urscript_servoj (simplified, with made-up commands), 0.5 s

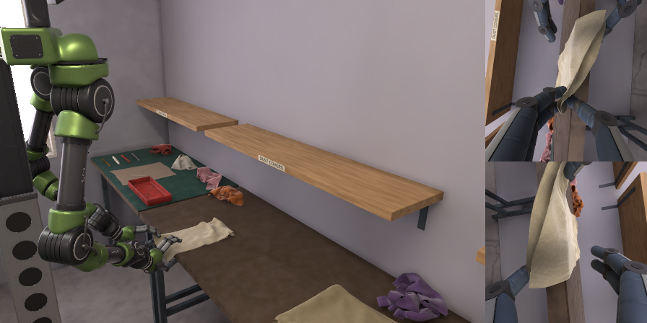R joints -42 -28 89 -34 -23 50, 377 -55 781, 93 34 -13, 14 -1 99, 74, tips 0 -46 146, 12 45 147, -12 45 147. L joints -48 -33 93 -41 -26 61, 347 67 794, 93 -34 -13, -14 0 -99, 0, tips 0 6 147, 12 -7 148, -12 -7 148. Torso joints 688. Base. Camera -125 -1279 1607, 52 78 -33, 83 -56 0
right: servoj([-0.7304, -0.4969, 1.5473, -0.5919, -0.3964, 0.8791])
right: rq_move(105)
right: set_thumb([0.000, -0.046, 0.146])
right: set_index([0.012, 0.045, 0.147])
right: set_middle([-0.012, 0.045, 0.147])
left: servoj([-0.8399, -0.5806, 1.6278, -0.7175, -0.4524, 1.0710])
left: rq_move(255)
left: set_thumb([0.000, 0.006, 0.147])
left: set_index([0.012, -0.007, 0.148])
left: set_middle([-0.012, -0.007, 0.148])
set_torso([0.688])
set_base([0.000, 0.000, 0.0000])

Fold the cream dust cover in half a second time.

right: servoj([-0.8263, -0.5378, 1.5959, -0.6844, -0.4525, 1.0320])
right: rq_move(104)
left: rq_move(254)
left: set_thumb([0.000, -0.011, 0.138])
left: set_index([0.012, 0.007, 0.142])
left: set_middle([-0.012, 0.006, 0.142])
